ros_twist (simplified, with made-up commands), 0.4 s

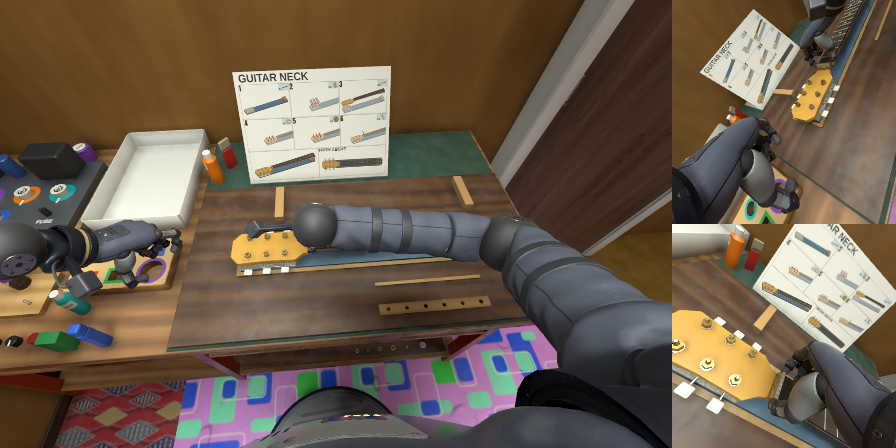R 495 -12 927, 0 1 -100, 100 -8 0, 25, tips 15 18 124, 15 72 126, 6 43 70, -10 40 62, -21 39 56. L 436 281 993, 0 0 -100, -77 63 0, 37, tips 15 -11 112, 15 -82 113, 6 -43 74, -10 -41 66, -21 -39 60. Base. Head -9 54. Camera 123 -11 1492, 58 -9 -81, -16 -99 0

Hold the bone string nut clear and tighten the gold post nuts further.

right_twist: {linear: {x: -0.002, y: 0.001, z: 0.005}, angular: {x: 0.00, y: 0.00, z: 0.00}}
right_gripper: {position: 0.010}
right_thumb: {thumb_x: 0.000, thumb_y: 0.000, thumb_z: 0.000}
right_index: {index_x: 0.000, index_y: 0.000, index_z: 0.000}
right_middle: {middle_x: 0.000, middle_y: 0.000, middle_z: 0.000}
right_ring: {ring_x: 0.000, ring_y: 0.002, ring_z: 0.000}
right_little: {little_x: -0.001, little_y: 0.003, little_z: -0.002}
left_twist: {linear: {x: 0.000, y: 0.000, z: 0.000}, angular: {x: 0.00, y: 0.00, z: 0.00}}
left_gripper: {position: 0.036}
left_thumb: {thumb_x: 0.000, thumb_y: 0.000, thumb_z: 0.000}
left_index: {index_x: 0.000, index_y: 0.000, index_z: 0.000}
left_middle: {middle_x: 0.000, middle_y: 0.000, middle_z: 0.000}
left_ring: {ring_x: 0.000, ring_y: 0.000, ring_z: 0.000}
left_little: {little_x: 0.000, little_y: 0.000, little_z: 0.000}
cmd_vel: {linear: {x: 0.000, y: 0.000}, angular: {z: 0.000}}
head: {pan: 0.00, tilt: 0.00}
